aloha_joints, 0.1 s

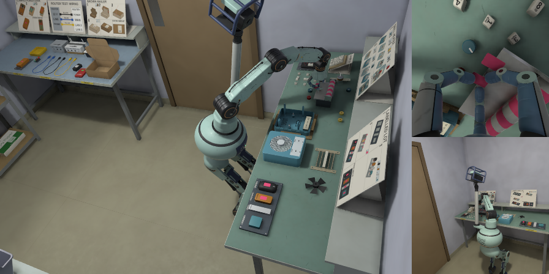R joints -56 47 63 -6 66 51, 325 524 60, -7 -1 -100, 99 13 -7, 22, tips 0 -19 131, 17 8 132, -17 8 131. Torso joints 196. Base. Camera 849 -1249 1569, -47 53 -71, 85 50 -18
[-0.971, 0.828, 1.103, -0.110, 1.157, 0.885, 0.15, 0.000, -0.019, 0.131, 0.017, 0.008, 0.132, -0.017, 0.008, 0.131, 0.196, 0.000, 0.000, 0.000]

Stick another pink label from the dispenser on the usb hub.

[-0.974, 0.813, 1.093, -0.108, 1.182, 0.885, 0.13, 0.000, -0.019, 0.131, 0.014, 0.008, 0.130, -0.014, 0.008, 0.130, 0.196, 0.000, 0.000, 0.000]
